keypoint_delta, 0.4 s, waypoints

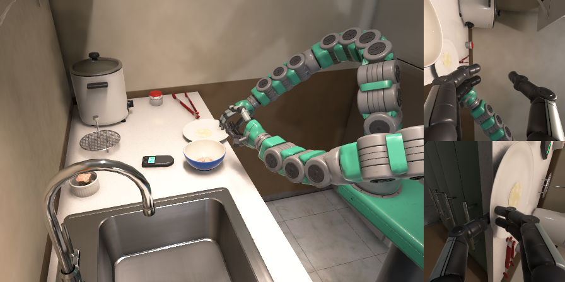R 57 704 1227, -75 64 -19, -60 -77 -23, 0, tips 0 -9 144, 12 8 145, -12 8 145. L 67 524 978, -58 -10 81, 6 -99 -8, 48, tips 0 33 146, 12 -32 147, -12 -32 147. Camera 718, 0 53 85, 100 -1 0

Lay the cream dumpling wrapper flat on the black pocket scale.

R422361464578555539562565529t500528482i500477488m500476487 L500500500500496500500505501t500500500i500500500m500500500
